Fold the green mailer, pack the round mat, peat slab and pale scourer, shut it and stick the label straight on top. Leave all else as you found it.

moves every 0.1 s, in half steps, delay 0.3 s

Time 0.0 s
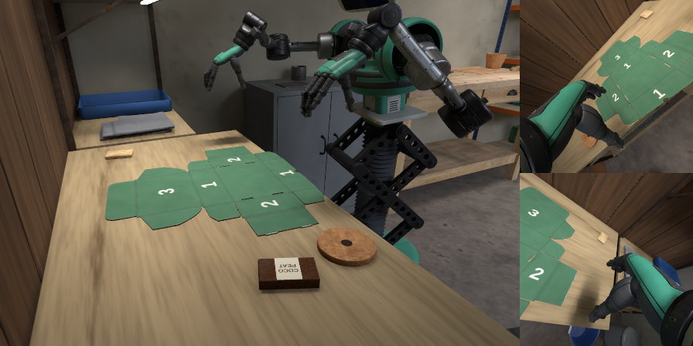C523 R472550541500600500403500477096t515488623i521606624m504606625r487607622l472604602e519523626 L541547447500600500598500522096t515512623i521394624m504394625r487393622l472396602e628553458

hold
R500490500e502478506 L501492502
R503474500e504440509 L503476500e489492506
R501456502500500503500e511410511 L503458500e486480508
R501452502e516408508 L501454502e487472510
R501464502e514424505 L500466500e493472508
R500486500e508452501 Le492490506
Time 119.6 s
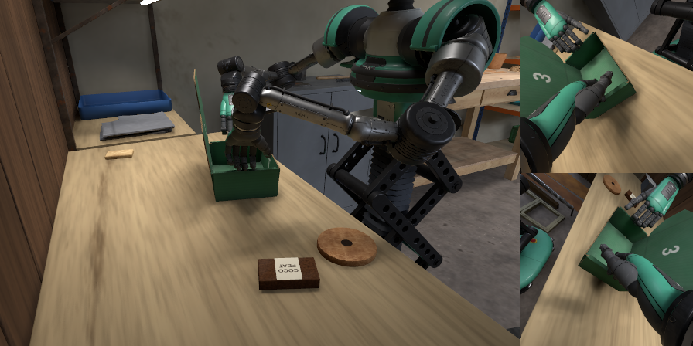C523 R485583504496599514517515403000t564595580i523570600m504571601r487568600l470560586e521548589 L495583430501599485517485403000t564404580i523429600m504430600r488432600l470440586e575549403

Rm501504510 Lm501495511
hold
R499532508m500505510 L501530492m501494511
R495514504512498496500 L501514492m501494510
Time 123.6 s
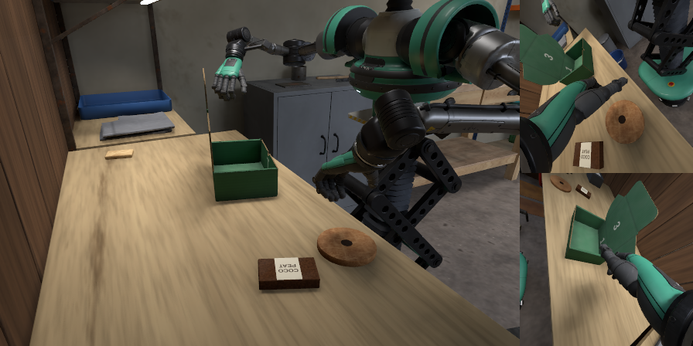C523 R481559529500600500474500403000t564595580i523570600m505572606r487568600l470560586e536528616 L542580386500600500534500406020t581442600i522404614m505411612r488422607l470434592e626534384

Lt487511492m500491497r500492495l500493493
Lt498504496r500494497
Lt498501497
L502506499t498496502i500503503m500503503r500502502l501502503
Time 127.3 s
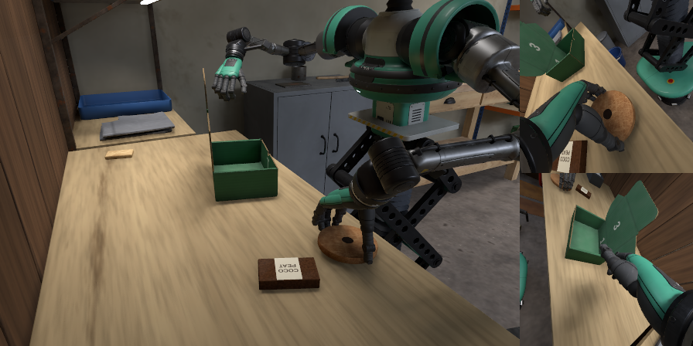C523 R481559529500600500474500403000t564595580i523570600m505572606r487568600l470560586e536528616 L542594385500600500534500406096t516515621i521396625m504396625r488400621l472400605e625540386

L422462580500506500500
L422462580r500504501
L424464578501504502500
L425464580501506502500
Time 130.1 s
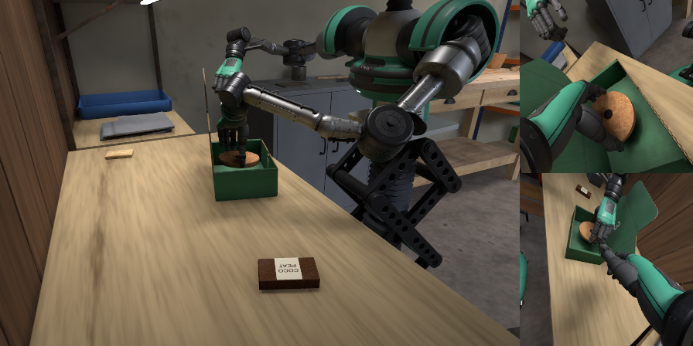C523 R481559529500600500474500403000t564595580i523570600m505572606r487568600l470560586e536528616 L486585466500600500517500401096t515515621i521397625m504396626r487401622l472400605e564553417

L500524500
L500514500
L500510500
hold
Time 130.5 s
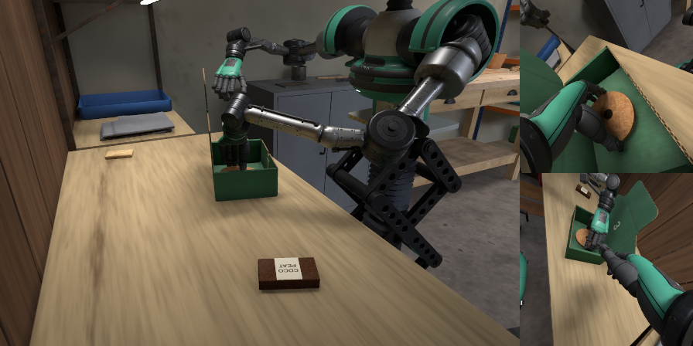C523 R481559529500600500474500403000t564595580i523570600m505572606r487568600l470560586e536528616 L486595466499600500516500401096t515515621i521397625m504396626r487401622l472400605e566556418

hold
Lt500488503i499512503m500504500
Lt500496501i500504501m500501500r500501500
L502508499496498498500t500501500i500499500m500499500r500499500l500499500
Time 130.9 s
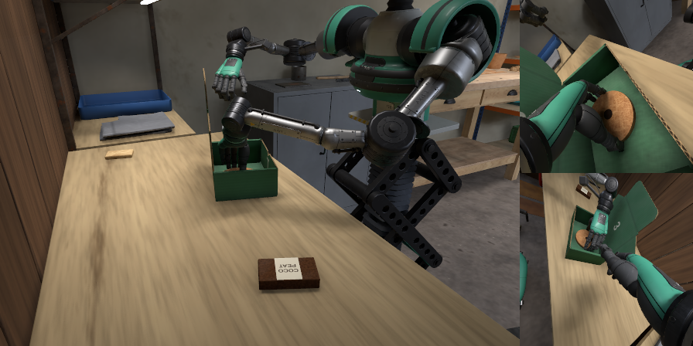C523 R481559529500600500474500403000t564595580i523570600m505572606r487568600l470560586e536528616 L486596466499600501516501401096t515515621i521397625m504396626r487401622l472400605e566556419

Lt500501499i500499499m500498500r500498500l500498499
Lt500501499i500498499m500498500r500497500l500497498
Lt500501499i500497499m500497499r500497500l500497498
Lt500504497i500492495m500493496r500493499l500494496
Lt502509494i500486491m500489494r500488495l500488492
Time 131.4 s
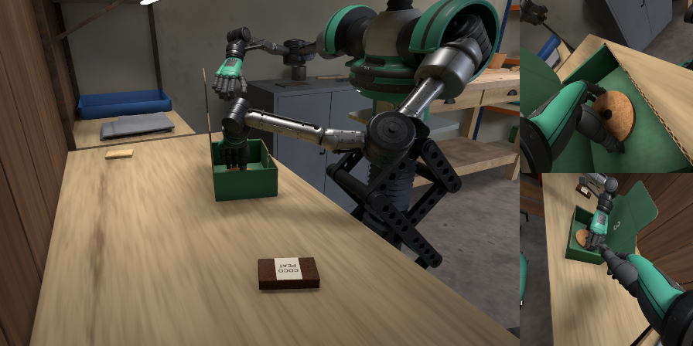C523 R481559529500600500474500403000t564595580i523570600m505572606r487568600l470560586e536528616 L486597466500600501517501401096t515518620i521396625m504395625r487400622l472400605e566556419

Lt499506496i500489493m500489494l500489493
Lt499501499m500494496r500490495
L501496502i500499500r500493497l500496497
L501494502l499496496
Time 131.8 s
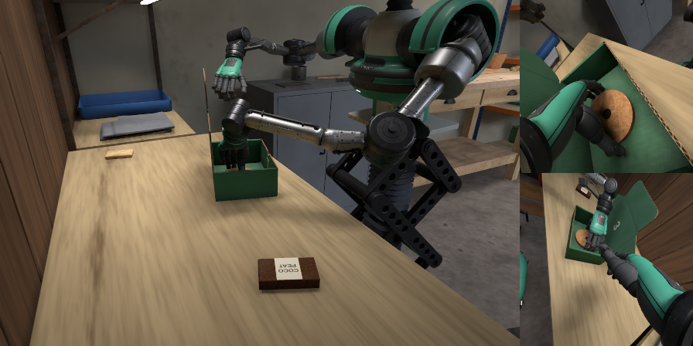C523 R481559529500600500474500403000t564595580i523570600m505572606r487568600l470560586e536528616 L486598466500600500517500401096t516525616i521386619m504386621r487390619l473393601e566556419

L500488500
L500470500
L500450500
L500430500
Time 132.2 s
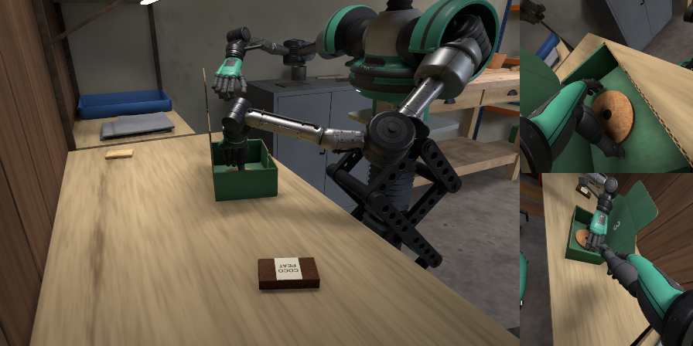C523 R481559529500600500474500403000t564595580i523570600m505572606r487568600l470560586e536528616 L486597466500600500517500401096t515524616i521382617m504382618r487382615l472388596e566556419

L502420499
L502418499
L500426500
L500452500
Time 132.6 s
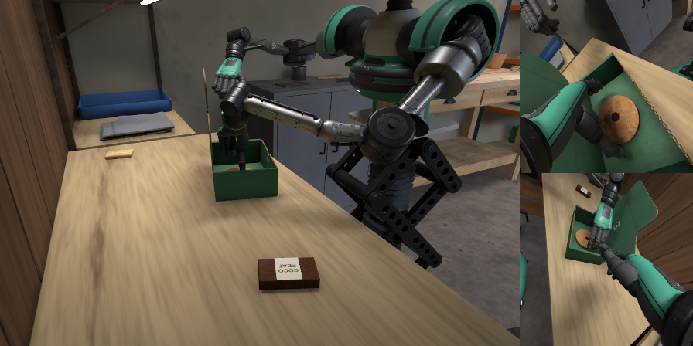C523 R481559529500600500474500403000t564595580i523570600m505572606r487568600l470560586e536528616 L486586466500600500517500401096t515524616i521382617m504382618r487381615l472388597e565554417

hold
hold
L500500500
hold
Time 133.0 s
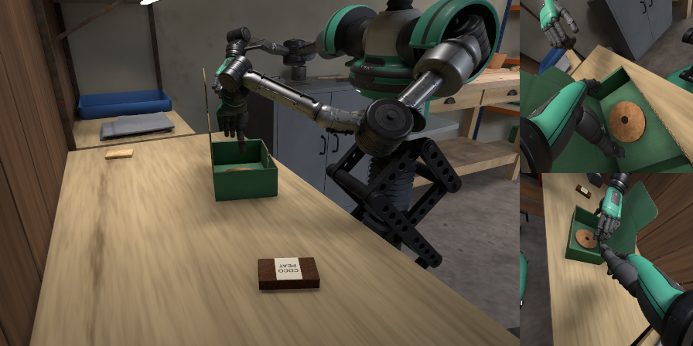C523 R481559529500600500474500403000t564595580i523570600m505572606r487568600l470560586e536528616 L486574466500600500517500401096t515524616i521382617m504382618r487381615l472388597e562550416

L511498481500492500500t500501500i500499499m500499500r500499498l500497497
L530494447500476500500
L547492416500464500500t500501499
L555490405500460500500
L555490405500458500500
